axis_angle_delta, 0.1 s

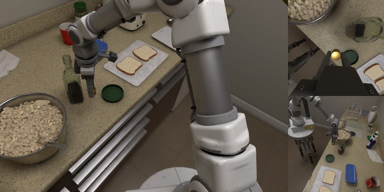R 460 263 141, 0 0 -100, 100 -2 0, 32. Camera -38 195 709, 62 -17 -77, -13 -99 11

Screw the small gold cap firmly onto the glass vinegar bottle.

position: 0.8 0.9 4.6; rotation: 0.00 0.00 1.00 25.8; gripper: 0.0
